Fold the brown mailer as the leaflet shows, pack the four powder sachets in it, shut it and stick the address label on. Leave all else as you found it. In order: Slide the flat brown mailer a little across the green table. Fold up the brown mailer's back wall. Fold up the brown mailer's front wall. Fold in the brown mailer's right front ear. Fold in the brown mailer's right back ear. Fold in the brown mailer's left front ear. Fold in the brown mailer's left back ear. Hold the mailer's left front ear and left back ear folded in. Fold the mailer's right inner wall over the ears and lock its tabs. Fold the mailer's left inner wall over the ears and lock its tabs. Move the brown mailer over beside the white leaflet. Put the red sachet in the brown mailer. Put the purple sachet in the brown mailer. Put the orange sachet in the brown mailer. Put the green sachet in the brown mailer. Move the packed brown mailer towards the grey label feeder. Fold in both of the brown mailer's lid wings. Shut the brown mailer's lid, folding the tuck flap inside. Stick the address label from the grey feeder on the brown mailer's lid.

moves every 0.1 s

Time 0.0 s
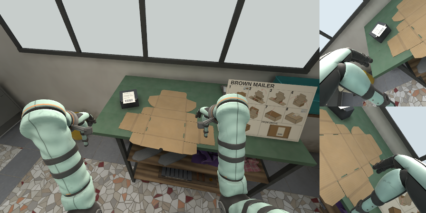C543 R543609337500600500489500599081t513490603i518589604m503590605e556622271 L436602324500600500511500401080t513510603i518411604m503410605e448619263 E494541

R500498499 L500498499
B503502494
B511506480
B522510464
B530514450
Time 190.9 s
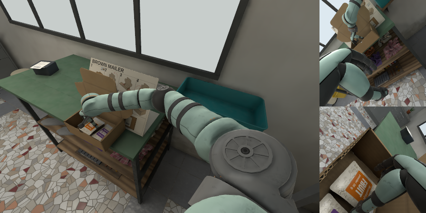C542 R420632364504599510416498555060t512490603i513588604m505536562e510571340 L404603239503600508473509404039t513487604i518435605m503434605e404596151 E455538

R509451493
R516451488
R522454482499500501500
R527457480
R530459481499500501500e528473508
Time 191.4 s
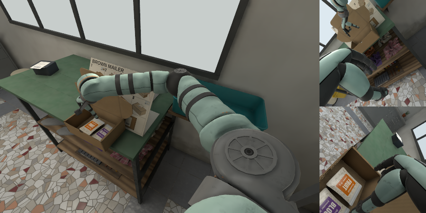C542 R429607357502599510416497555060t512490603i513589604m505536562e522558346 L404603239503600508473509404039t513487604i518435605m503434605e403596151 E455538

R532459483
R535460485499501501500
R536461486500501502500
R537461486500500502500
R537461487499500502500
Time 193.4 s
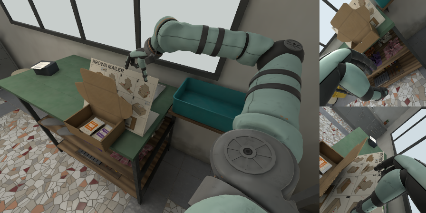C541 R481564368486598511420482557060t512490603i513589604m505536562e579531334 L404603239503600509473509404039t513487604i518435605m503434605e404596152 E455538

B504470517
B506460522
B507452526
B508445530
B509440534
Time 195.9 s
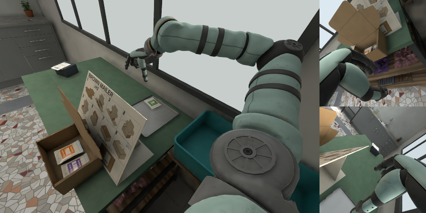C542 R481564368485598510420482557060t512490603i513589604m505536562e578531333 L403603239502600508473509404039t513487604i518435605m503434605e403596151 E455538

hold
hold
hold
hold
hold
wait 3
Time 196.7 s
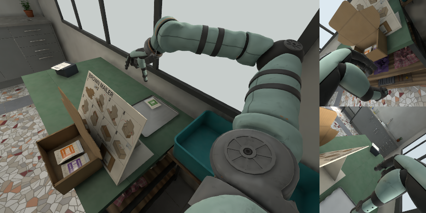C542 R481564368485598510420482557060t512490603i513589604m505536562e578531333 L403603239503600508473509404039t513487604i518435605m503434605e403596151 E455538

R504506510499510502500
R508514520498520504500
R509516524498523504500
R509516524498524504500
R509516524498524505500
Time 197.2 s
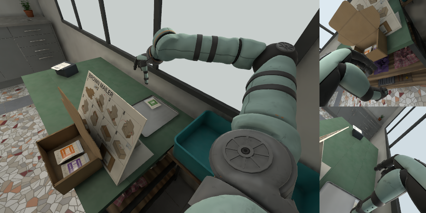C542 R484572379483598512447481583060t512490603i513589604m505536562e577533334 L403603239502600508473509404039t513487604i518435605m503434605e403596151 E455538

R509516524498524505500
R509516524498524504500
R509517524498524504500
R509517524498524504500
R509517523498524504500
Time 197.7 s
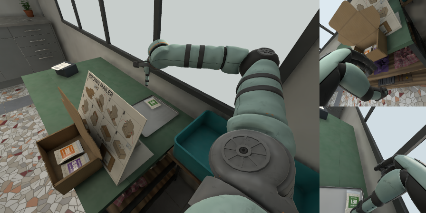C542 R489582393480597515490483598060t512490603i513589604m505536562e571538338 L403603239502600508473509404039t513487604i518435605m503434605e403596151 E455538

R509519523498524504500
R508522523498524504500
R507527523498524504500
R507530522498524504500
R507531522498524504500
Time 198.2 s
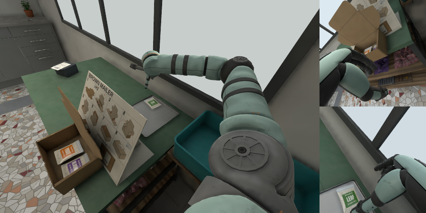C542 R493597406480596519536489593060t512490603i513589604m505536562e562546344 L403603239502600508473509404039t513487604i518435605m503434605e403596151 E455538

R507531522498524504500e474518508
R507531521499524504500e472517507
R507531521499524504500
R506531522498524504500
R506528520498523503500
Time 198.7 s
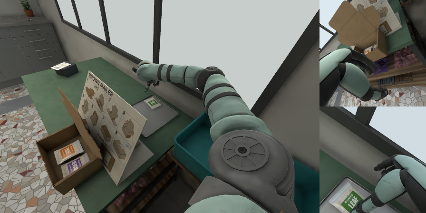C542 R496614419482596523573498568060t512490603i513589604m505536562e546557347 L403603239502600508473509404039t513487604i518435605m503434605e403596151 E455538

R504517511499514502500
R502505503
hold
R501498498
hold
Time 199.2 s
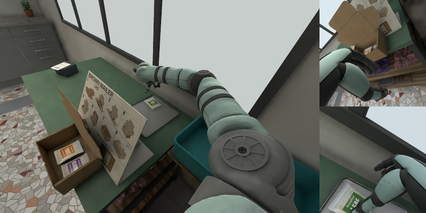C542 R497617421482596524579499562060t512490603i513589604m505536562e541560347 L404602239502600508473509404039t513487604i518435605m503434605e403596151 E455538

hold
hold
hold
R498520494
R495541490
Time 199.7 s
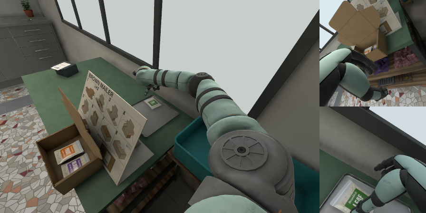C542 R496624420483596523578499562060t512490603i513589604m505536562e540562347 L403603239502600508473509404039t513487604i518435605m503434605e403596151 E455538

R496546493
R499542497
R500529498
R500516498
R500508497
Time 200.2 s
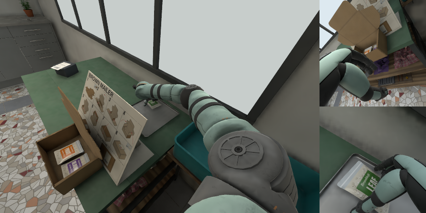C542 R495642418483596523579499562060t512490603i513589604m505536562e534573344 L404603239502600508473509404039t513487604i518435605m503434605e403596151 E455538

R498503497
R499500498
hold
Rt501499500
hold
Rt500506501i500493501
Rt500504501i500491501
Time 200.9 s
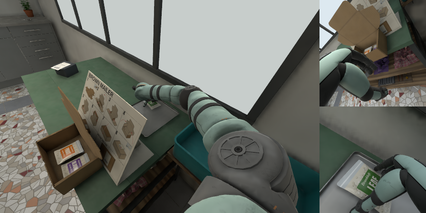C542 R494642418482596523578499562059t513490603i513587604m505536562e533574344 L403603239503600508473509404039t513487604i518435605m503434605e403596151 E455538

Rt500506501i500491501
R501500499i500493501
Ri500493501
R501501499t500501501
Rt500499501i500497501
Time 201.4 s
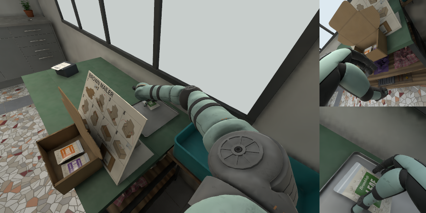C542 R494642418483596524579499562052t513494604i513580605m505536562e533574344 L403603239503600508473509404039t513487604i518435605m503434605e403596151 E455538

R500502499t499504502i500493501m500500499
Rt499507502i500490501m500500497
Rt499508502i500489501
Rm500500497
Rm500500497
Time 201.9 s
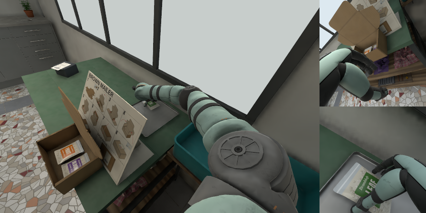C542 R494642418483596524579499562051t513494605i513578606m505537559e533574345 L403603239503600508473509404039t513487604i518435605m503434605e403596151 E455538

hold
R501499500500500500500
R501494500m500500497
R501487500
R501471499
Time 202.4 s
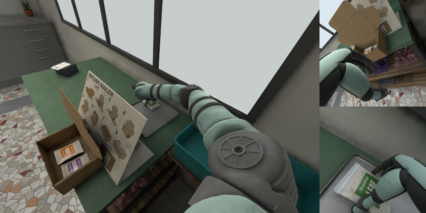C542 R494640418483596524579498562049t513495605i513576606m505537555e535573344 L404603239503600508473509404039t513487604i518435605m503434605e403596151 E455538

R501457498500499500500t501507502m500501498
R500456492500493500500
R499462485500485499500
R500466481500480499500
R499467480501479499500
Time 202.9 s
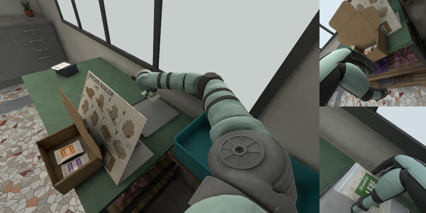C542 R494619413480596521565497576048t513496605i513575606m505538553e549561346 L404603239503600508473509404039t513487604i518435605m503434605e403596151 E455538

R499467480501479499500
R499467481500479498500e525475495
R499467481500479498500
R499466480500479499500
R499467480500479499500
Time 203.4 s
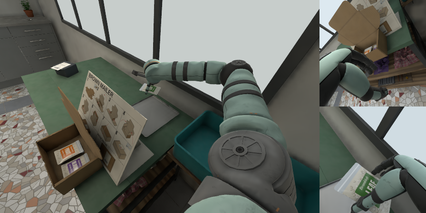C542 R493602402475596514530494595048t514496605i513575606m505538553e564548343 L403603239503600508473509404039t513487604i518435605m503434605e403596151 E455538

R498467481500479499500
R498467481500479499500
R499466480501479499500
R496468478501479499500
R493470476500478499500
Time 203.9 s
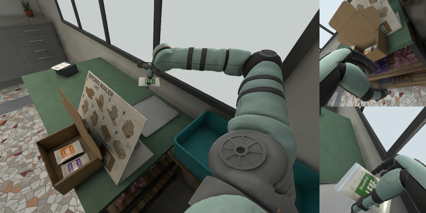C542 R491586392474596507495492600047t514496605i513575606m505538553e574538337 L403603239503600508473509404039t513487604i518435605m503434605e403596151 E455538

R490472473500478499500
R488474470500479499500
R486475469500479499500
R486476469501479499500
R486475469501479499500t499506501
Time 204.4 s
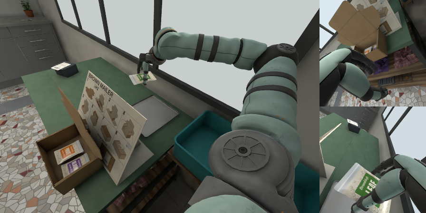C542 R484571375476597498453491588047t514496605i513575606m505538553e577533334 L403603239503600508473509404039t513487604i518435605m503434605e403596151 E455538

R487476470500479499500
R492484480500486499500
R497493492
hold
hold
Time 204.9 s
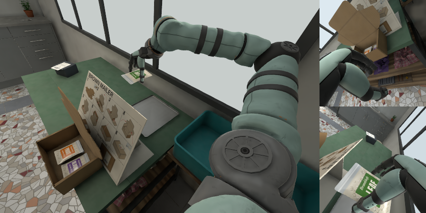C542 R481565367478597494436491577047t513497605i513575606m505538553e577532334 L403603239503600508473509404039t513487604i518435605m503434605e403596151 E455538

hold
B499504495
B497513486
B494522477
B492531467
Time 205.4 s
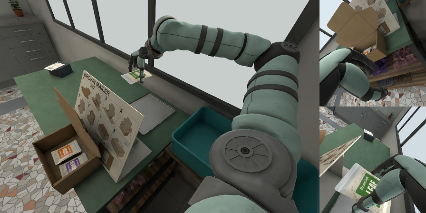C542 R480565366478597493437491577047t513497605i513575606m505538553e576532334 L403602238502600508473508404039t513487604i518435605m503434605e404596149 E455538

B490540458
B488548450
B487554443
B487558437
B487562434
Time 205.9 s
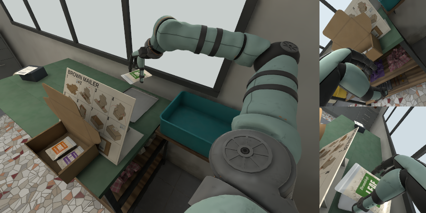C542 R480565367478597493436491577047t513497605i513575606m505538553e575532339 L403602239502600508473509404039t513487604i518435605m503434605e406596152 E455538

B486565432
B486565431
B486564432
B486562435
B487558439
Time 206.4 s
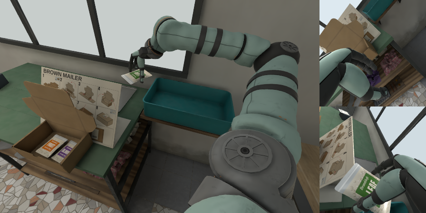C541 R480565367478597494436491577047t513497605i513575606m505538553e576532339 L403603239502600509473509404039t513487604i518435605m503434605e406597153 E455538

Rt501505501 B488552444
B489546451
B491538460
B493529469
B495520478
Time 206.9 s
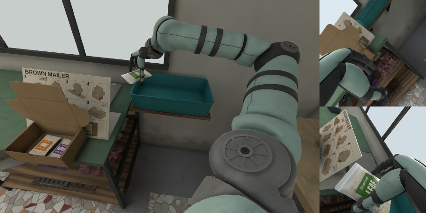C541 R481565368478597494436491577047t513497605i513575606m505538553e577532337 L404603240503600509473509404039t513487604i518435605m503434605e405597153 E455538

B497511488
B499505495
B502507493
B506513486
B509521478
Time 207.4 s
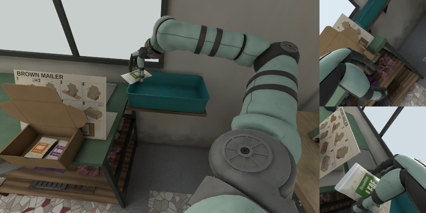C542 R480565367478597493437491577047t513497605i513575606m505538553e575532334 L403602239502600508473508404039t513487604i518435605m503434605e403596150 E455538

B511529470
B514536463
B517542457
B519547451
B521552445
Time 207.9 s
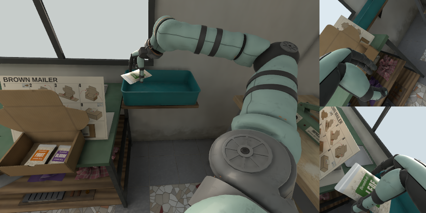C542 R480565367478597493436491577047t513497605i513575606m505538553e576532337 L403603239502600508473509404039t513487604i518435605m503434605e407596151 E455538

B523556441
B525559438
B526562435
B526563433
B527564433
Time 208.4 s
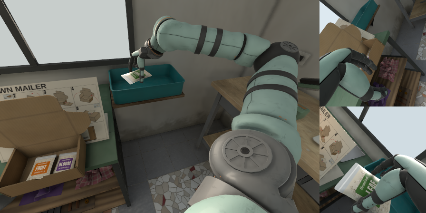C541 R480565367478597493436491577047t513497605i513575606m505538553e577532338 L403603239503600508473509404039t513487604i518435605m503434605e408596151 E455538

B527564433
B526562434
B525560437
B524557440
B523554444
